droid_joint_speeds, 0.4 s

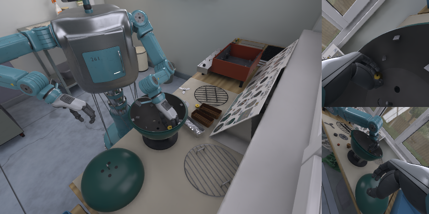R joints 105 54 -108 113 88 -35 3, 479 -140 1003, 6 8 -99, 54 84 10, 33, tips 15 23 124, 23 71 125, 7 71 125. L joints 44 16 -37 92 -2 -95 61, 583 196 904, 6 3 -100, -86 -51 -6, 24, tips 15 -28 125, 24 -66 125, 7 -67 126. Torso joints 326. Base. Camera 1033 8 1492, -69 23 -68, 36 93 -5

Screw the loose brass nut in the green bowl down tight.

[0.00, 0.00, 0.00, 0.00, 0.00, 0.00, 0.00, 0.66, 0.000, 0.000, 0.000, 0.000, 0.000, 0.000, 0.000, 0.000, 0.000, -0.02, 0.06, 0.01, 0.05, 0.08, 0.09, -0.11, 0.97, 0.005, -0.044, -0.016, -0.002, 0.015, -0.006, -0.002, 0.014, -0.009, 0.000, 0.000, 0.000, 0.000]
